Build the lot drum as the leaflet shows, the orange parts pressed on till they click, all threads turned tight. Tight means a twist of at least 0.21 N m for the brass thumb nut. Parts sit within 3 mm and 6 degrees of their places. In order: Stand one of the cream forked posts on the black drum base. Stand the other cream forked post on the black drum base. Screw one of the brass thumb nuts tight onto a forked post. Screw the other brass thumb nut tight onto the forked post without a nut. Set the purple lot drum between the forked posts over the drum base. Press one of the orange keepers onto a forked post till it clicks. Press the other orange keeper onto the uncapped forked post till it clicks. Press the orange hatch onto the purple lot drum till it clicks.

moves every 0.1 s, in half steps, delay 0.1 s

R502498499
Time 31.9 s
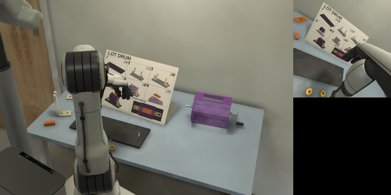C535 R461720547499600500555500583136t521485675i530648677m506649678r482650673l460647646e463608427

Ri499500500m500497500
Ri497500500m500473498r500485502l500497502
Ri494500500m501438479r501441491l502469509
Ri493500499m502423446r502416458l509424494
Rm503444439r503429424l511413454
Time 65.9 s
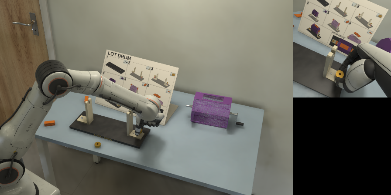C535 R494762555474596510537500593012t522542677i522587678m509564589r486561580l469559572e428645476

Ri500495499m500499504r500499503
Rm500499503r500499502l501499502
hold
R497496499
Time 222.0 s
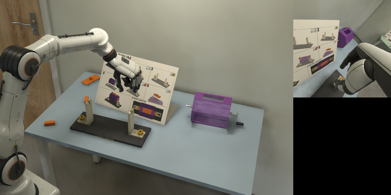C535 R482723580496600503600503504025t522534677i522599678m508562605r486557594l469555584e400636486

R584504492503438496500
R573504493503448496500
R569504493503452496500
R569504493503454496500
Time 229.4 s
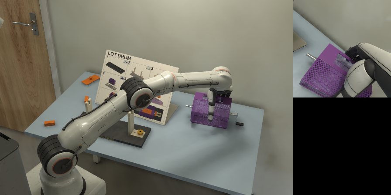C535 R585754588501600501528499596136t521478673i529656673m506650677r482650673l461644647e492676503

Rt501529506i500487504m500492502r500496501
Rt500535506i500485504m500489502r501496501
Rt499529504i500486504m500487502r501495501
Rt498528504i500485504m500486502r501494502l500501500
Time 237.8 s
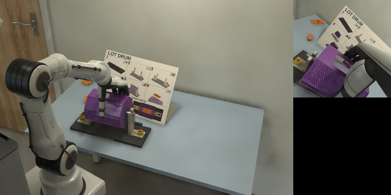C535 R459737569500600500533500595136t522481674i530654673m506653678r482652673l461645647e418628450

R500442500t500493496i500510493m500507495r500508495l500510494
R502430499t500488493i500516489m500511492r500510493l499515490
R502424499t504485490i500519485m500514489r500514489l500514490
R502428499t499489492i500514489l500508493
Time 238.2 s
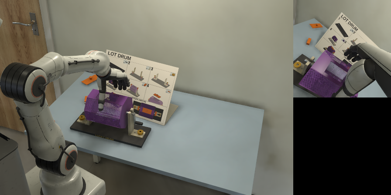C535 R459725569500600500533500595136t522474670i530664666m506660672r482659667l461655641e416629445

R500442500i500506495m500505496r500507495l500507494
R500462500t498499499i500500501l499506495
R500482500i500497503
Ri500496504l499503497
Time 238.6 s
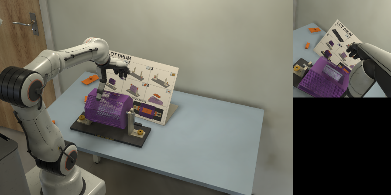C535 R459712569501600500533500595136t521463663i530677656m505670664r482670659l461664633e415630442

Ri500495504
Ri500495504
Ri500496503
hold
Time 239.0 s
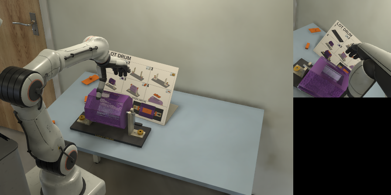C535 R459712569500600500532500595136t522463663i530671661m505670664r482670659l461664633e415630442

hold
Ri500499501m500499500
Rt500503503i498495505m500480505r500490503l499501499
Rt500510508i495488510m500429493r500448506l501476514
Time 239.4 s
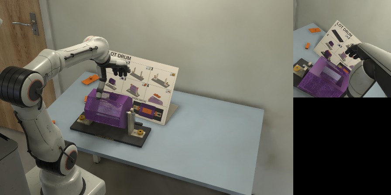C535 R459712569500600500532500595136t522464663i530669663m505669664r482670659l461664633e415630442

Rt498517510i493481512m502407466r502400475l506426514
Rt500517509i494484509m503421439r503405442l510397476
Rm504462451r500445434l507421440
Rr501484459l503467442
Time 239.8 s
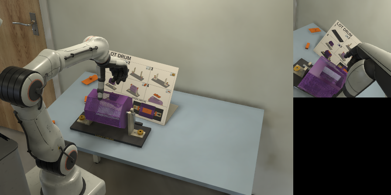C535 R459712569500600499533500595112t520479673i523652675m507573632r484572637l466588645e415630442

Rm500497493r501498489l500498472
Rm500499497r501500497l501500492
Rr501500497l501500497
Rr501500497l501500498
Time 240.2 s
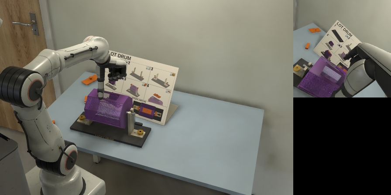C535 R459712569500600500532500595099t521484675i522647677m509562606r485557598l469556588e415630442

Rt500505501i500499500r500500498l501500498
R496500514499500498500t500511501i500493501r500500499
R487504536498498496500t500515501i500489501
R474510566498494492500t500514500i500492499
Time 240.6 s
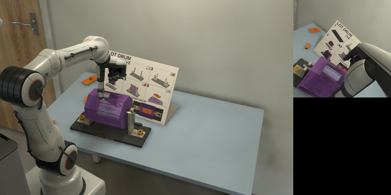C535 R458712570501600499533500595091t522489676i522641679m509562606r486557594l470555585e416629443

R464514594496490488500t500513500i500494498
R455516612496486484500t500514500i500493499
R450520619496484480500t500515500i500489500
R444520620499482476500t500506500i500487500
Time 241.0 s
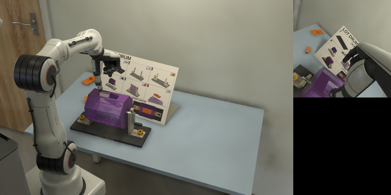C535 R451714588509599496526502597067t522507676i522630678m509562606r486557594l470555585e423627459

R435522620499480476500t500504500i500489500
R425524610500480475500t500503500i500494500
R414528602501478472500i500497500m500500499
R408542583502480474500t500514499i500487499m500500496r500500497l500501497
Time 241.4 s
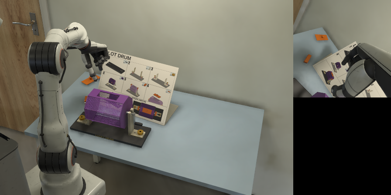C535 R438719613528596495513502599052t522516676i522616678m509562606r486557594l470555585e423629484

R408564562503480476500t500503500i500496500m500500499r500500499l500500499
R424594540504482478500t500498500i500502500m500500501r500500501l500500501
R453614522503484480500r500500502
R477620508504486486500
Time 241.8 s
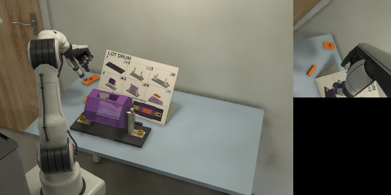C535 R420733628546589499500501600043t522522676i522611678m509562604r486557593l470555584e415636501

R491614500504490491500
R498590496
R500566496
R503536496
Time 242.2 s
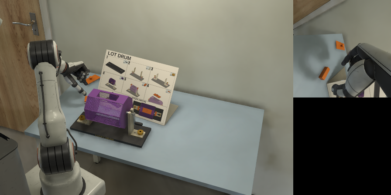C535 R417756630553585503493500600049t522518676i522615678m509562605r486557594l469555585e411643511

R503514496
hold
hold
R501498497
